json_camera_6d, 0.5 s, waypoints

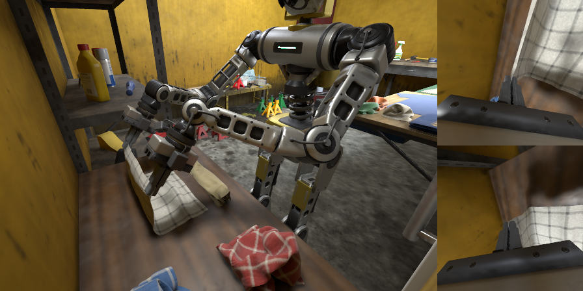R -307 -1 698, -51 86 7, 67 34 66, 2. L -157 104 489, -50 86 6, 67 34 66, 2. Base. Camera 1269, -2 -89 -46
{"right": {"position": [-0.307, -0.001, 0.698], "rotation": [-0.543, -0.382, 0.748, 0.668, 0.343, 0.661], "gripper": 0.002}, "left": {"position": [-0.157, 0.104, 0.489], "rotation": [-0.551, -0.373, 0.747, 0.666, 0.343, 0.662], "gripper": 0.002}, "base": [0.000, 0.000, 0.000]}

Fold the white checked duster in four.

{"right": {"position": [-0.315, 0.004, 0.694], "rotation": [-0.543, -0.381, 0.748, 0.672, 0.337, 0.660], "gripper": 0.000}, "left": {"position": [-0.164, 0.108, 0.486], "rotation": [-0.550, -0.373, 0.747, 0.672, 0.335, 0.661], "gripper": 0.003}, "base": [0.000, 0.000, 0.000]}
